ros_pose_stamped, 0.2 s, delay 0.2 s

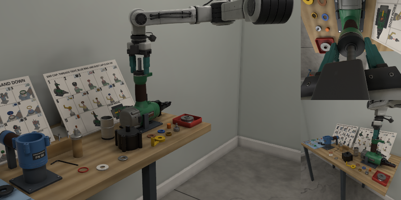R 906 91 255, 0 0 -100, 92 39 0, 57. Camera -342 912 555, 79 -55 -28, -58 -81 -3
pose: {position: {x: 0.9059, y: 0.0907, z: 0.2550}, orientation: {x: -0.551, y: -0.835, z: -0.002, w: 0.000}}
gripper: {position: 0.0568}

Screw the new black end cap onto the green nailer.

pose: {position: {x: 0.9055, y: 0.0904, z: 0.2545}, orientation: {x: -0.854, y: -0.521, z: 0.002, w: 0.000}}
gripper: {position: 0.0475}
